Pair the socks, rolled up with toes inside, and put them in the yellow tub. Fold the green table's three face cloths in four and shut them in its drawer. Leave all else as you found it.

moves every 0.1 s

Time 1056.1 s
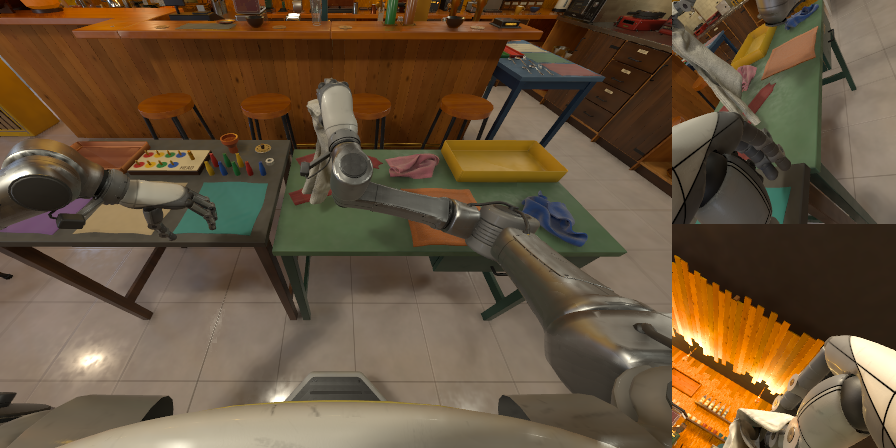C551 R492556392482526595495403525000t517540635i524555636m506555637r488552632e585593322 L414605333500600500413500450069t512492634i525406635m507407635r489406631e345557248 E500550

Rt503525490
Rt503525490
Rt503525490
Rt503525490
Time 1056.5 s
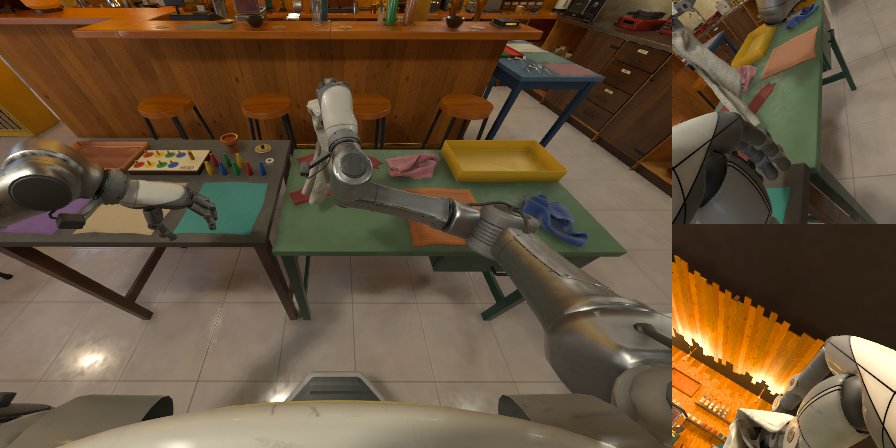C551 R492556392482526595495403525000t517540635i524555636m506555637r488552632e585593322 L414605333500600500413500450069t512492634i525406635m507407635r489406631e345557248 E500550

Rt503525490
Rt503525490
Rt503525490
Rt503525490
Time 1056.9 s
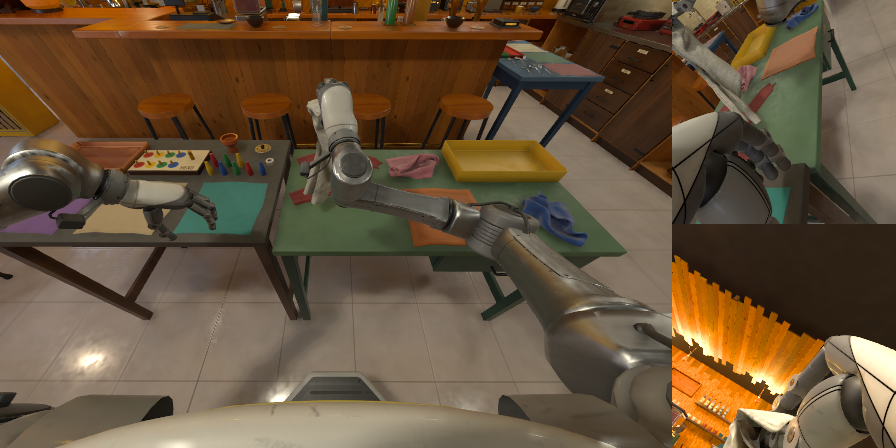C551 R492556392482526595495403525000t517540635i524555636m506555637r488552632e585593322 L414605333500600500413500450069t512492634i525406635m507407635r489406631e345557248 E500550

Rt503525490
Rt503525490
Rt503525490
Rt503525490
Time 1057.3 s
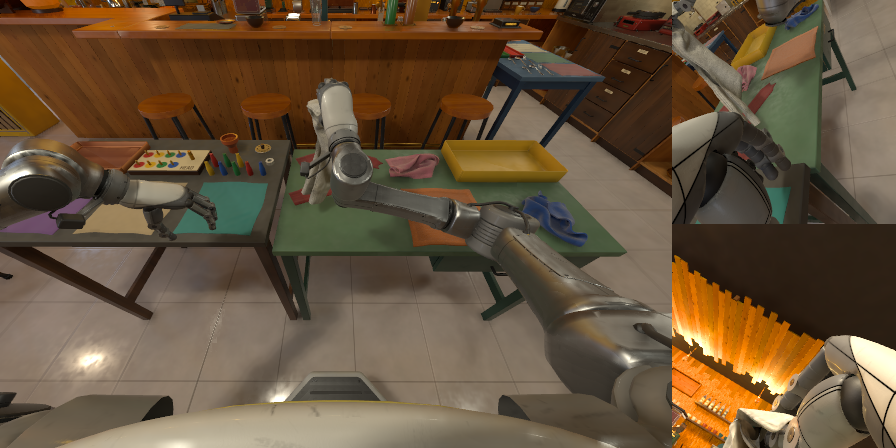C551 R492556392482526595495403525000t517540635i524555636m506555637r488552632e585593322 L414605333500600500413500450069t512492634i525406635m507407635r489406631e345557248 E500550

Rt503525490
R500499499t503525490
R497499502t503525490
R493499505500499500500t503525490
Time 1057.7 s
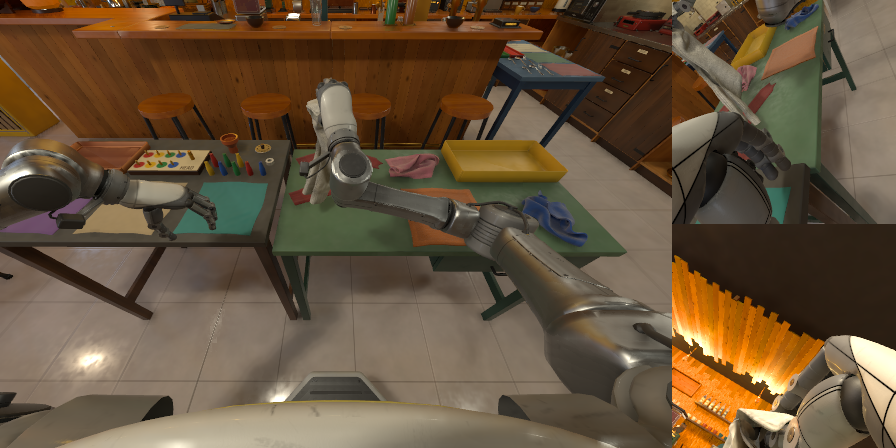C551 R491556393482526595495403525000t517540635i524555636m506555637r488552632e584593322 L414605333500600500413500450069t512492634i525406635m507407635r489406631e345557248 E500550

R489499509t503525490
R486499512500499500500t503525490e487494507
R484500515500498500500t503525490e484492508
R484501516t503525490e485493507
